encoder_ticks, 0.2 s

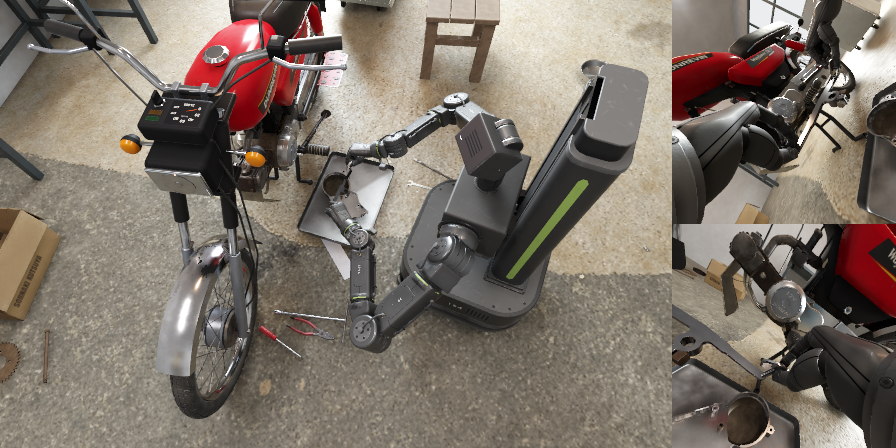R joints 46 51 -64 126 8 -60 76, 528 -114 266, 41 23 -88, 90 8 44, 0, tips 13 33 104, 14 44 105, 5 38 53, -8 36 47, -18 36 43. L joints 38 57 -65 130 -15 -37 56, 499 99 276, 69 -18 -71, -50 59 -63, 2, tips 14 -30 104, 25 -45 105, 6 -43 104, -8 -36 47, -18 -35 42. Torso joints 38. Base. Camera 80 718 1551, 26 -40 -88, -90 -43 -7
2569,2625,1321,3477,2138,1362,2909,0,13,33,104,14,44,105,5,38,53,-8,36,47,-18,36,43,2485,2700,1303,3524,1878,1624,2690,2,14,-30,104,25,-45,105,6,-43,104,-8,-36,47,-18,-35,42,38,0,0,2048

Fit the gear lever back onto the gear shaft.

2568,2636,1328,3470,2122,1396,2909,0,19,53,95,18,27,97,5,38,53,-8,36,46,-18,36,43,2480,2681,1311,3522,1847,1608,2687,0,21,-51,95,16,-31,98,5,-41,103,-9,-35,47,-18,-34,43,38,0,0,2048
